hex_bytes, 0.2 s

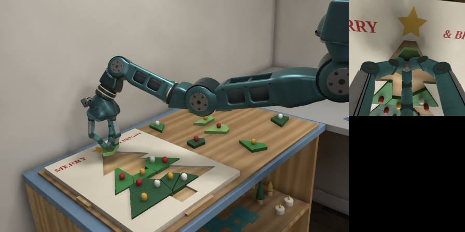R -236 496 990, 1 100 0, 94 -1 34, 10, tips 0 -13 152, 11 7 152, -12 7 152. Base. Camera 566, -2 39 92, 100 6 0

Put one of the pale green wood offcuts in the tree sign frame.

800800800800800800FFF800800800800800800800800800800800800
